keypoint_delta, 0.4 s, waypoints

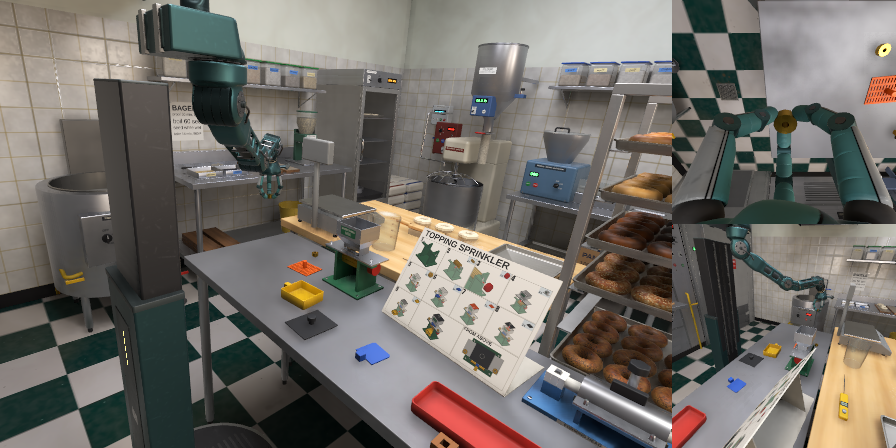R -262 414 1567, -1 100 -1, 22 -1 -98, 21, tips 0 -17 152, 17 10 152, -16 10 152. Base. Camera 634, 2 32 95, 100 -6 0

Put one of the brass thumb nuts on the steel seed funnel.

R494496494504499488497499516t500509496i487493493m512495495 B448500500
